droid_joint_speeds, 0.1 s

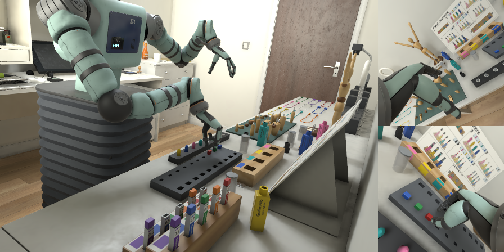R joints 44 13 -58 96 42 -116 116, 454 9 60, 0 0 -100, 98 -18 0, 9, tips 13 24 104, 13 55 106, 5 36 62. L joints 6 63 16 143 97 -116 79, 359 332 266, 0 0 -100, -100 0 0, 81, tips 13 10 103, 18 -89 104, 3 -90 105. Torso joints 271. Base. Camera 722 -863 396, -36 89 -29, 91 40 10

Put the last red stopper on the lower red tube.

[0.00, -0.02, -0.03, -0.04, -0.04, 0.05, 0.00, 0.89, 0.000, 0.000, 0.000, 0.000, 0.000, 0.000, 0.000, 0.000, 0.000, -0.01, 0.00, 0.01, 0.00, 0.00, 0.00, -0.01, 0.00, 0.000, 0.000, 0.000, 0.000, 0.000, 0.000, 0.000, 0.000, 0.000, 0.000, 0.000, 0.000, 0.00]
